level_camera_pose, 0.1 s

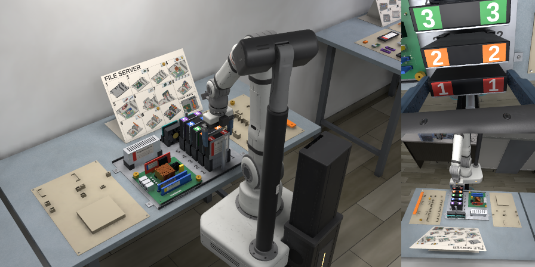R 51 1070 1426, 0 100 0, 79 0 62, 110. Base. Camera 1208, -1 59 80, 100 1 0
R513768606500600500579500562110 B500500500

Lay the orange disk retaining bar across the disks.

R514762608
